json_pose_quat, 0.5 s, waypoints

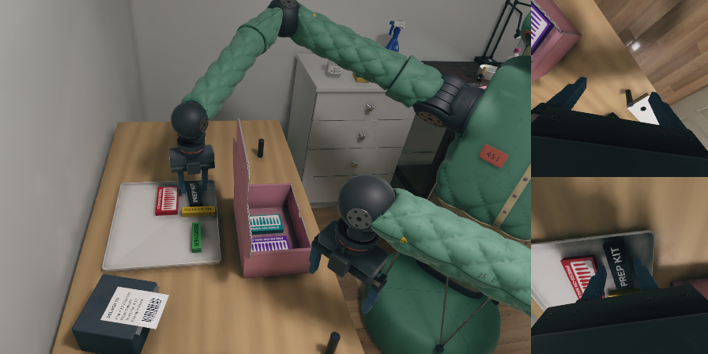R 737 -612 31, 0 0 -100, -85 53 0, 48. L 782 -122 119, 0 0 -100, 0 100 0, 110. Base. Camera 1224 34 702, -61 -50 -61, -67 73 8
{"right": {"position": [0.737, -0.612, 0.031], "rotation": [0.000, -0.487, 0.873, 0.002], "gripper": 0.048}, "left": {"position": [0.782, -0.122, 0.119], "rotation": [0.001, 0.000, -1.000, -0.001], "gripper": 0.110}, "base": [0.000, 0.000, 0.000]}

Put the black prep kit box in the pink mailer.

{"right": {"position": [0.737, -0.612, 0.019], "rotation": [0.001, -0.487, 0.873, 0.002]}}
